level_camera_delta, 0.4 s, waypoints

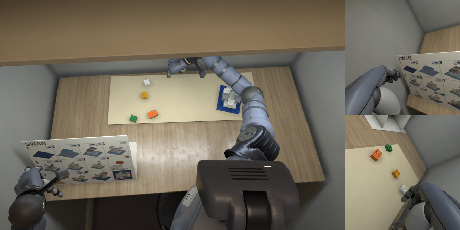R 31 976 625, -7 97 23, -95 1 -32, 30, tips 14 16 124, 15 78 125, 6 44 74, -10 40 66, -22 39 59. L -402 758 60, 0 100 0, 74 0 -68, 96, tips 15 12 123, 21 -106 124, 4 -106 125, -13 -107 122, -28 -104 102. Camera 1098, 2 93 37, 100 -2 0

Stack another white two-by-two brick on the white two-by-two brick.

R365524508500500501500t500500500i500500500m500500500r500501499l501500499 L500500499500500500500
